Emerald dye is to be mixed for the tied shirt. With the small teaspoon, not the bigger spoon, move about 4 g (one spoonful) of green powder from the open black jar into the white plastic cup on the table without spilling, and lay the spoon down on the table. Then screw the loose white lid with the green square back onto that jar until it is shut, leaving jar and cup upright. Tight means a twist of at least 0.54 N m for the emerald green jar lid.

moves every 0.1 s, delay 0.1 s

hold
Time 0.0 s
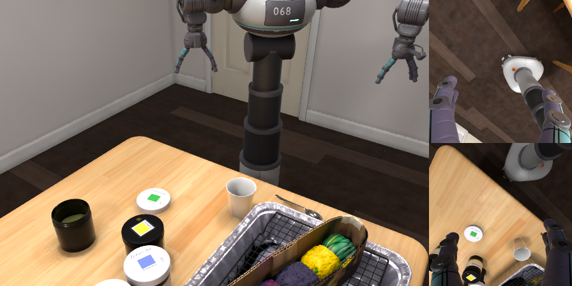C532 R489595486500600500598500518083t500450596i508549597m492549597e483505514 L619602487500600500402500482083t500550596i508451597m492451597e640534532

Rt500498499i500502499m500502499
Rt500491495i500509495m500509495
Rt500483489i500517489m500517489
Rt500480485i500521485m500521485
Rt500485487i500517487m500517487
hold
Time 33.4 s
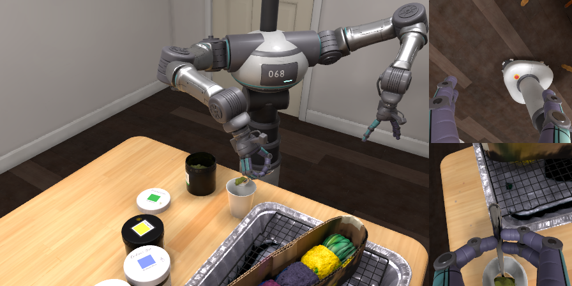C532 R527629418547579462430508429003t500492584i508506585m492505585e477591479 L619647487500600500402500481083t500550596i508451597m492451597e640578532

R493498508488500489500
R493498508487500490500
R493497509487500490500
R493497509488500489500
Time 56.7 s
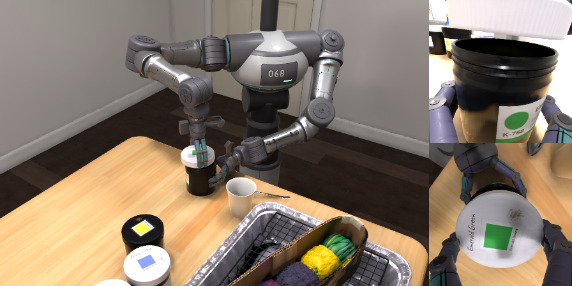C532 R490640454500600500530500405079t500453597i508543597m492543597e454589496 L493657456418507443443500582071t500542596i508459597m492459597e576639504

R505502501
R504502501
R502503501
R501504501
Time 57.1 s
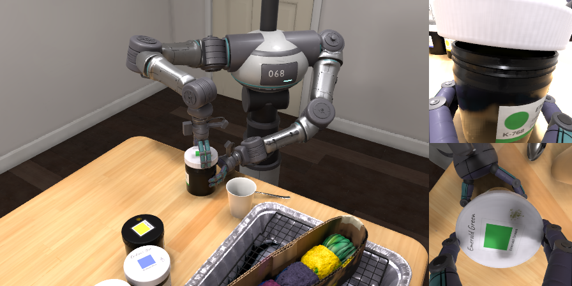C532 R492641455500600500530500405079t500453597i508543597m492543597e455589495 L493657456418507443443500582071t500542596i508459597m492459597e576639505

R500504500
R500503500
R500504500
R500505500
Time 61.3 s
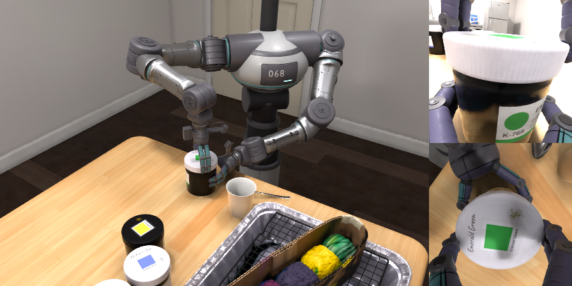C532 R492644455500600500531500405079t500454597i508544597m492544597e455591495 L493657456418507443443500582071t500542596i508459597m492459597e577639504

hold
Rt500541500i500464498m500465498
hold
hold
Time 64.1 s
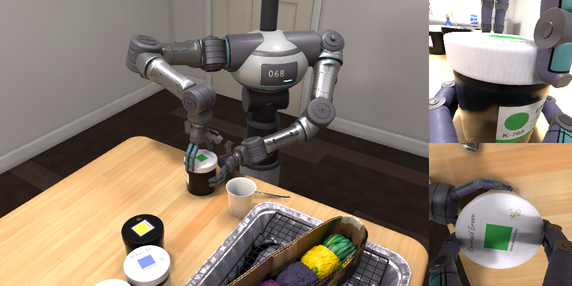C532 R492644455500600500434500425079t500453597i508543597m492543597e455589495 L493657456418507443443500582071t500542596i508459597m492459597e577639504

R499501501500555500500t500540500i500464498
R499500501500556501500
R500500501500556501500
R500501501500555500500
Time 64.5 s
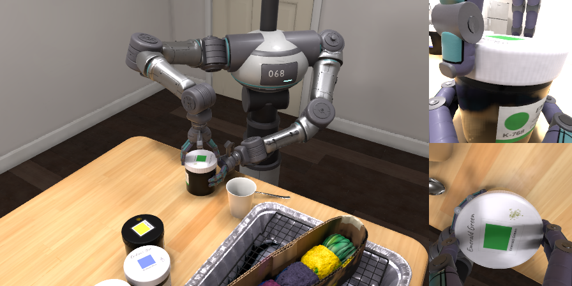C532 R491644456500600500400500498079t500453597i508543597m492543597e455588495 L493657456418507443443500582071t500542596i508459597m492459597e576639505

R500501501500555500500e499500501
R500501501500556500500
R500501501500556500500
R500501501500555500500
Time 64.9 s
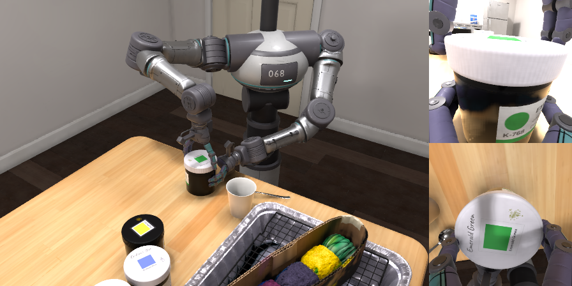C532 R492645456500600500430500571079t500453597i508543597m492543597e455588495 L493657456418507443443500582071t500542596i508459597m492459597e576639505

R500501501500555500500
R500501501500556500500
R500501501501556500500
R500501501501554500500
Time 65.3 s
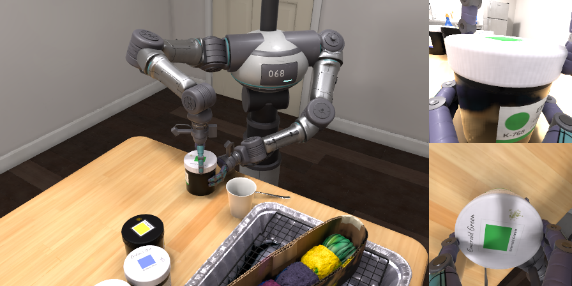C532 R492645456500600500504500600079t500453596i508543597m492542597e456586495 L493657456418507443443500582071t500542596i508460597m492459597e576639505

R500501501500548500500e501500499
R501501501500541500500
R500501501500532500500
R500501501500525500500
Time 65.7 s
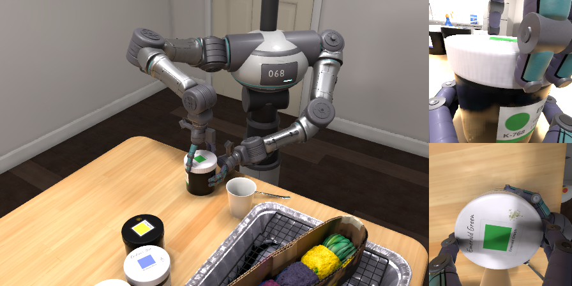C532 R492645456500600500565500576079t500453596i508543597m492543597e456585495 L493657456418507443443500582071t500542596i508460597m492460597e576639505

R500500501501522500500
R500500501501522500500
R500501500500522500500
R501501500500522500500
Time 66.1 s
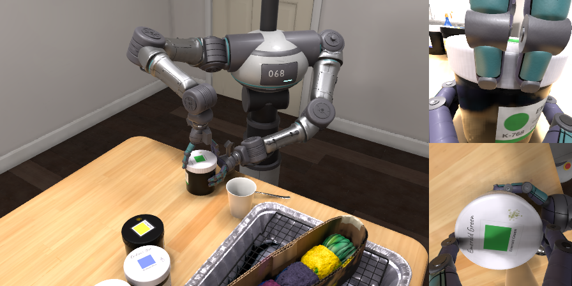C532 R492645456500600500586500551079t500453596i508543597m492543597e457585495 L493657456417508444444500583071t500542596i508460597m492460597e577639504

R500500500500523500500
R500500500500522500500
R500501500500518499500
R500501500499513499500
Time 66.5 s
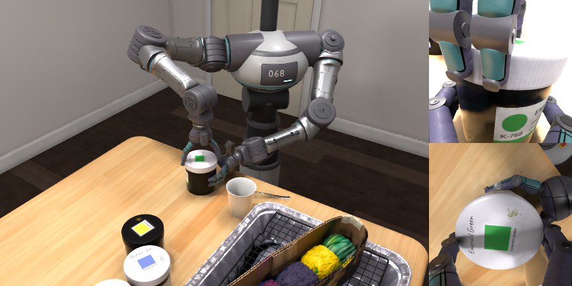C532 R492645456500600501597500524079t500453596i508543597m492543597e457584495 L493656456417508445445501584071t500542595i508460597m492460597e577639504

R500501500499511500500
R500500500500499500500 L500500500500500500500
hold
R500500500
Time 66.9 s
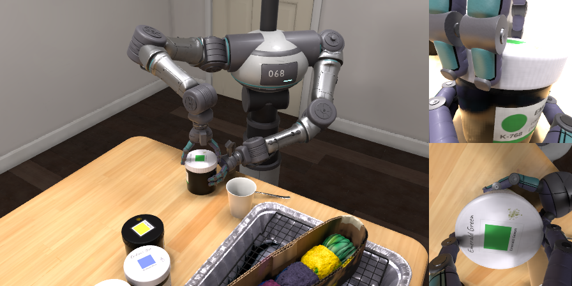C532 R492645456500600500598500522079t500453597i508543597m492543597e457583495 L493656457415508447447500585071t500542595i508460597m492460597e577639504

hold
hold
hold
hold
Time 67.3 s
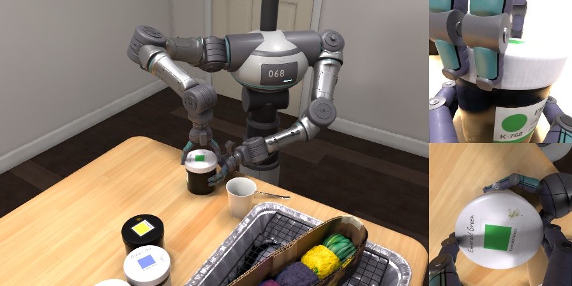C532 R492645456500600500598500521079t500453596i508543597m492543597e457584495 L493656457416508447446500584071t500542595i508460597m492460597e577639504

hold
hold
hold
hold
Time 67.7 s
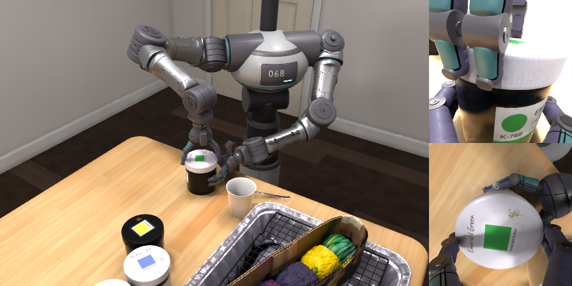C532 R492645456500600500598500522079t500453596i508543597m492543597e457584495 L493656457416508447446500584071t500542595i508460597m492460597e577639504

hold
hold
hold
hold
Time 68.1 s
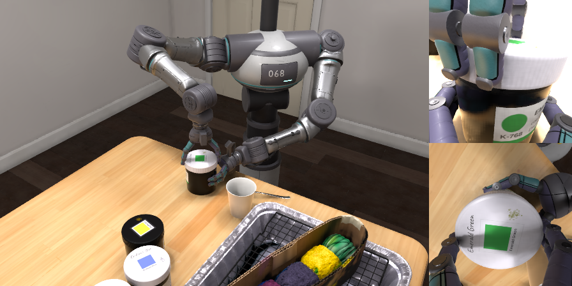C532 R492645456500600500598500522079t500453596i508543597m492543597e457584495 L493656457416508447446500584071t500542595i508460597m492460597e577639504

hold
hold
hold
hold
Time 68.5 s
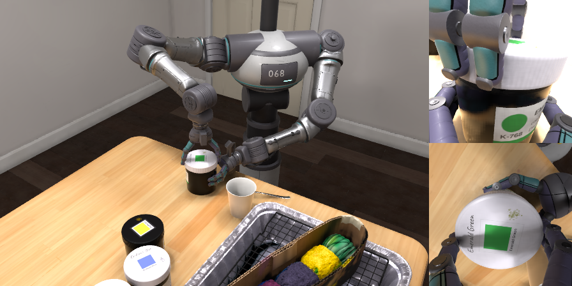C532 R492645456500600500598500522079t500453596i508543597m492543597e457584495 L493656457416508447446500584071t500542595i508460597m492460597e577639504

hold
hold
hold
Rt500539501m500464498
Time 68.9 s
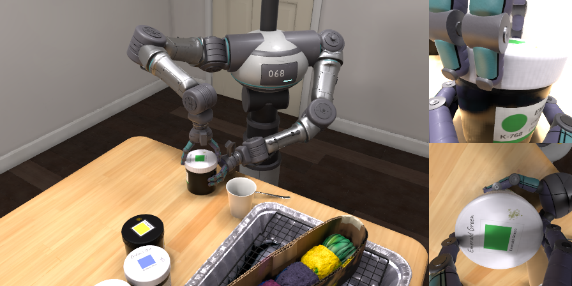C532 R492645456500600500598500522079t500453596i508543597m492543597e457584495 L493656457416508447446500584071t500542595i508460597m492460597e577639504

hold
hold
hold
hold
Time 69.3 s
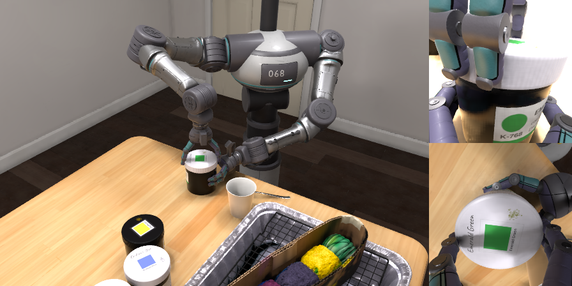C532 R492645456500600500598500522079t500453596i508543597m492543597e457584495 L493656457416508447446500584071t500542595i508460597m492460597e577639504

hold
hold
hold
hold
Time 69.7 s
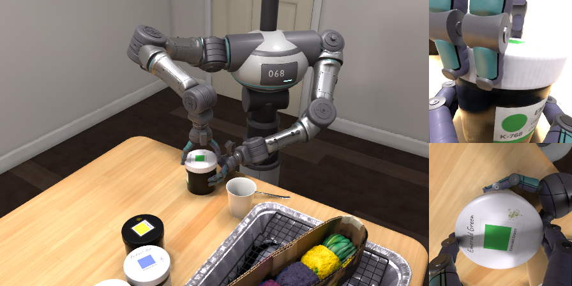C532 R492645456500600500598500522079t500453596i508543597m492543597e457584495 L493656457416508447446500584071t500542595i508460597m492460597e577639504

hold
hold
hold
hold
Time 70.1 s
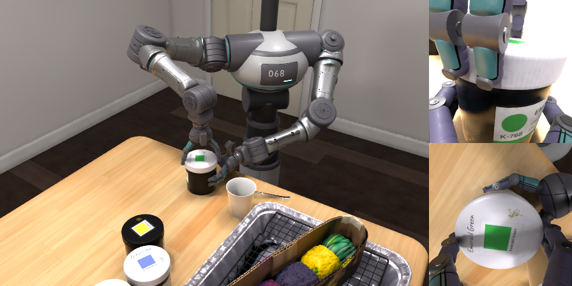C532 R492645456500600500598500522079t500453596i508543597m492543597e457584495 L493656457416508447446500584071t500542595i508460597m492460597e577639504

hold
hold
hold
Rt500524504i500478502m500478502 Lt500459493i500534496m500534496
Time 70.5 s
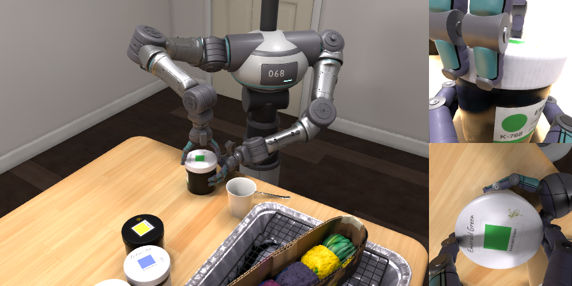C532 R492645456500600500598500522079t500453596i508543597m492543597e457584495 L493656457416508447446500584071t500542595i508460597m492460597e577639504

Rt500504501i500496501m500496501 Lt500474501i500520501m500520501
Rt500499500i500501500m500501500 Lt500499502i500498501m500498501
Lt500510499i500488498m500488498
Ri500501500m500501500 Lt500512497i500487497m500487497
